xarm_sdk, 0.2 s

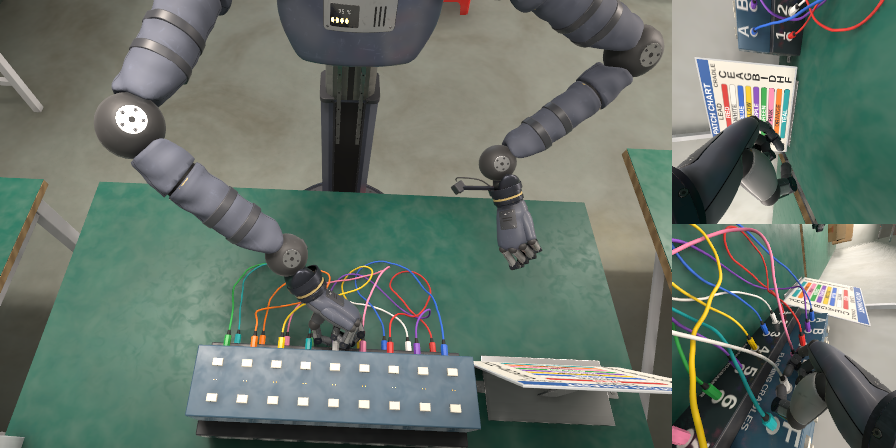R 600 -27 925, 65 -8 -75, 2 100 -8, 6, tips 19 32 107, 18 61 107, 6 45 62, -10 43 56, -22 42 51. L 384 387 908, 20 67 -72, -96 28 0, 10, tips 17 -29 106, 18 -65 108, 7 -43 74, -10 -40 66, -21 -39 60. Base. Camera 791 -37 1760, -49 1 -87, -2 100 2
right.set_servo_cartesian([599.7, -26.7, 925.4, -173.8, 40.6, -177.2])
right.set_gripper_position(51)
right.move_thumb(19.3, 32.1, 107.2)
right.move_index(18.1, 61.0, 106.7)
right.move_middle(6.3, 44.7, 62.5)
right.move_ring(-10.1, 43.1, 56.1)
right.move_little(-21.8, 41.6, 51.0)
left.set_servo_cartesian([384.1, 387.3, 908.2, -179.8, 44.0, -106.2])
left.set_gripper_position(85)
left.move_thumb(17.5, -29.5, 106.1)
left.move_index(17.7, -64.7, 107.7)
left.move_middle(6.6, -43.4, 74.3)
left.move_ring(-9.9, -39.9, 66.1)
left.move_little(-21.3, -39.0, 59.5)
base.move(0.0, 0.0, 0.0)

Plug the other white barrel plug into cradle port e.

right.set_servo_cartesian([595.4, -26.8, 931.3, -173.8, 40.6, -177.2])
right.set_gripper_position(79)
right.move_thumb(18.8, 29.7, 106.7)
right.move_index(18.4, 63.7, 107.1)
right.move_middle(6.3, 44.2, 66.5)
right.move_ring(-10.1, 42.6, 58.1)
right.move_little(-21.8, 40.6, 52.0)
left.set_servo_cartesian([384.1, 387.2, 908.2, -179.8, 44.0, -106.2])
left.set_gripper_position(86)
left.move_thumb(16.9, -28.9, 106.0)
left.move_index(17.7, -64.5, 107.7)
left.move_middle(6.6, -43.4, 74.5)
left.move_ring(-9.6, -40.7, 65.7)
left.move_little(-20.7, -39.1, 59.3)
base.move(-0.1, 0.0, 0.0)
